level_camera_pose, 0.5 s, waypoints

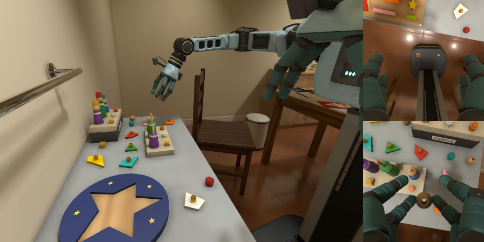R -92 198 749, -46 87 -19, -39 0 92, 43, tips 19 -29 131, 19 30 132, -19 21 133, -19 -19 133. L 189 72 238, 0 100 0, -39 0 92, 112, tips 19 66 131, 19 -66 131, -19 -66 131, -19 66 131. Base. Camera 368, 1 39 92, 100 -2 0
R477549437454587481461500592043t500500500i500500500m500500500r500500500 L547518310500600500461500592112t500500500i500500500m500500500r500500500 B500500500

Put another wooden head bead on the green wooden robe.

R470549409454587480461500592043m500495499r500504499 L547518309
